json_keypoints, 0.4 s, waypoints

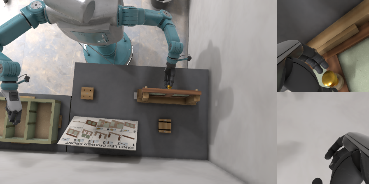R 668 -242 1269, 75 -42 -51, 64 63 43, 29, tips 16 17 107, 16 77 108, 6 44 74. L 430 492 951, 100 -1 1, 0 25 97, 42, tips 15 -18 124, 24 -76 125, 6 -75 126. Base. Camera 638 310 2244, -12 0 -99, -5 100 0
{"right": {"points": [577.8, -191.7, 1330.9, 652.1, -257.0, 1258.8, 683.6, -226.1, 1279.8], "thumb": [16.1, 16.7, 106.7], "index": [15.9, 77.3, 107.7], "middle": [6.3, 43.8, 74.4]}, "left": {"points": [309.8, 493.5, 950.1, 429.7, 499.7, 980.9, 429.9, 484.2, 920.7], "thumb": [15.3, -18.3, 124.3], "index": [23.5, -75.5, 125.5], "middle": [6.1, -75.5, 125.7]}, "base": [0.0, 0.0, 0.000]}

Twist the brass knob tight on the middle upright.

{"right": {"points": [577.4, -191.7, 1331.0, 651.7, -257.2, 1258.8, 683.4, -226.1, 1280.0], "thumb": [15.4, 16.1, 107.1], "index": [15.7, 77.9, 107.5], "middle": [6.3, 43.8, 74.5]}, "left": {"points": [246.7, 494.4, 958.0, 366.5, 502.8, 997.4, 366.7, 483.1, 919.9], "thumb": [15.3, -9.3, 124.3], "index": [23.5, -84.6, 125.5], "middle": [6.1, -84.5, 125.7]}, "base": [0.0, 0.1, 0.000]}
